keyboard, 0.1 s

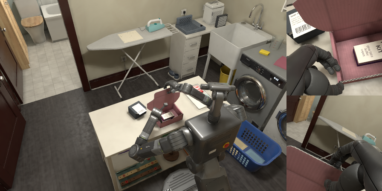R 163 1149 1295, -38 88 28, -39 -43 81, 30, tips 15 24 125, 24 69 126, 7 70 125, -10 40 66, -22 39 60. L 99 1322 1119, 42 91 3, 57 -24 -78, 24, tips 15 -27 124, 24 -65 125, 6 -66 125, -10 -40 66, -21 -39 59. Base. Camera 2209, -2 68 73, 100 2 0

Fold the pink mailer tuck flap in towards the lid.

R> f1 x5 thumb 0 1 -1 middle 0 0 -1
